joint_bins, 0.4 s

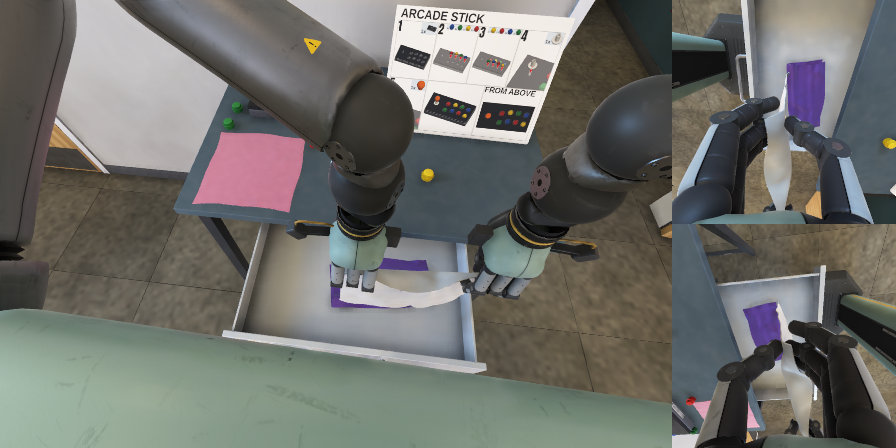R joints 103 49 -99 144 -83 5 4, 339 -197 992, 0 1 -100, -100 0 0, 0, tips 0 -10 145, 23 14 147, 0 7 145, -23 15 147. L joints 112 9 -107 130 -66 9 29, 324 6 986, -1 0 -100, 100 0 -1, 0, tips 0 9 145, 23 -14 147, 0 -8 146, -23 -14 146. Torso joints 766. Base. Head 8 60. Camera 121 8 1476, 49 7 -87, 14 -99 0

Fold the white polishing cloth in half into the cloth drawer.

138 123 97 118 148 113 119 0 128 128 128 128 128 128 128 128 128 128 128 128 120 126 118 119 131 118 118 1 128 128 128 128 128 128 128 128 128 128 128 128 128 128 128 128 128 128
